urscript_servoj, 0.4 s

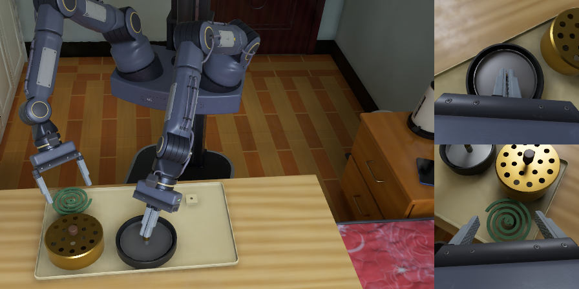R joints 5 52 -6 75 33 33 96, 663 -176 834, 42 46 -78, 74 -68 0, 101. L joints -27 73 -40 60 50 24 140, 746 55 817, 59 -19 -78, -30 -95 0, 2. Torso joints 461. Base. Camera 1510 274 1798, -76 -6 -65, -14 99 7
servoj([0.0804, 0.8999, -0.1063, 1.3168, 0.5732, 0.5783, 1.6749]) # right
rq_move(21) # right
servoj([-0.4793, 1.2771, -0.6984, 1.0459, 0.8674, 0.4157, 2.4389]) # left
rq_move(250) # left
set_torso([0.461])
set_base([0.000, 0.000, 0.0000])

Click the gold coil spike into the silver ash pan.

servoj([0.0793, 0.8930, -0.1061, 1.3232, 0.5733, 0.5772, 1.6746]) # right
servoj([-0.4937, 1.2729, -0.7260, 1.0395, 0.8509, 0.4569, 2.4712]) # left
rq_move(255) # left
set_base([0.000, 0.000, -0.0002])
